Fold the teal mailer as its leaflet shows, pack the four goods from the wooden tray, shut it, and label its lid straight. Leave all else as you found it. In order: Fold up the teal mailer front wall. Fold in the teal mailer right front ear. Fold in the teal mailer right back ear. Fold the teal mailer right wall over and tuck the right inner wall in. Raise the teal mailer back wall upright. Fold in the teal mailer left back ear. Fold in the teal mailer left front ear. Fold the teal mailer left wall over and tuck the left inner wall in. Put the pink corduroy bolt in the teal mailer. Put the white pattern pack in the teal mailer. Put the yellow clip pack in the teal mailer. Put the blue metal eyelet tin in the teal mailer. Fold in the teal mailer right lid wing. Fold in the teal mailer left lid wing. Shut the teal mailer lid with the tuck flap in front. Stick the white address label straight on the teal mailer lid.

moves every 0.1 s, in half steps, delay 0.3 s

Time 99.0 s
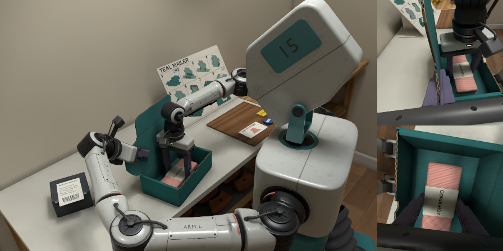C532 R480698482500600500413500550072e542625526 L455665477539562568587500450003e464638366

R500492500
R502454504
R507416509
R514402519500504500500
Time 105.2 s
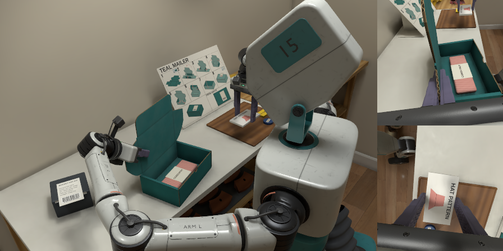C532 R548677548501600500427500569069e621636554 L455665477539561568587500450003e464638366

R415492451500486502500e417470493
R421492443500486502500e417472487
R428496434500486500500
R433500427500488502500
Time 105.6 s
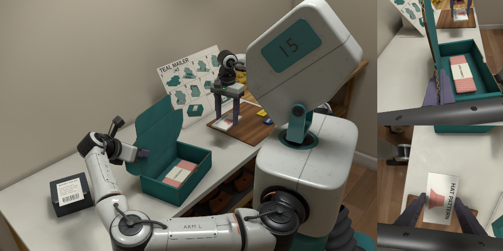C532 R528675538501600500420501560069e601629555 L455665477539561568587500450003e464638366

R439500423498490502500
R441500421498492502500
R439500421
R439498423e426482458
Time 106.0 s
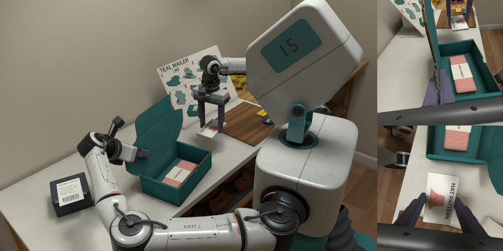C532 R512674523500600500415500552069e582624552 L455665477539561569587500450003e464638366

R439498423500500500500e428482452
R439500423e429486448
R439502423
R439504425
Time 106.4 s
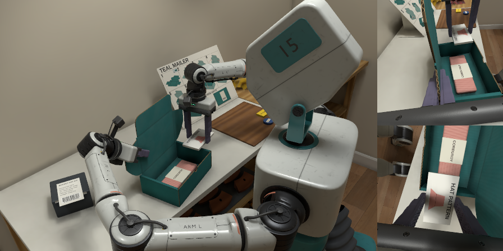C532 R499674506500600500413500550069e565620544 L455665477539561569587500450003e464638366

R446520430
R455542442
R473568466
R491584489
